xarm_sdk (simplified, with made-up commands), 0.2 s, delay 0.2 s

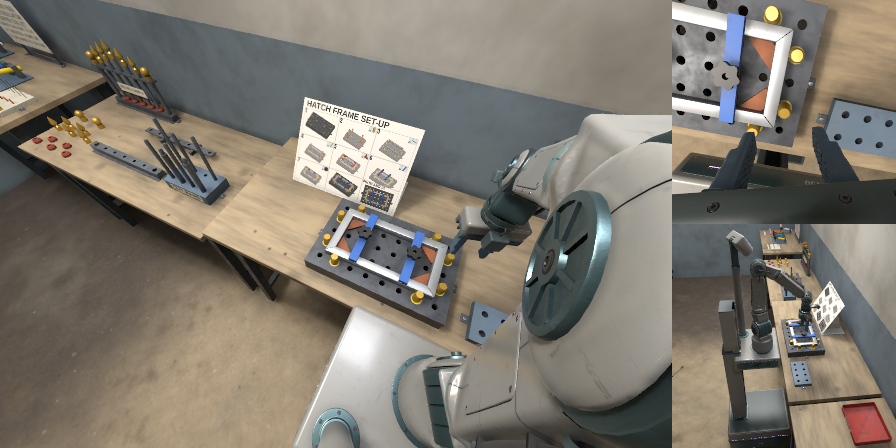R 350 34 238, -1 0 -100, 29 -96 0, 52. Base. Head 26 56. Camera -13 183 725, 50 25 -83, 44 -90 0
arm.set_servo_cartesian([350.4, 34.1, 238.3, -179.8, 0.4, 16.8])
arm.set_gripper_position(402)
base.move(0.0, 0.0, 0.0)
head.move(26.4, 55.9)

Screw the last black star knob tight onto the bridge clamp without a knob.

arm.set_servo_cartesian([343.5, 4.6, 256.5, -179.7, 0.3, 16.8])
base.move(-0.1, 0.0, 0.0)
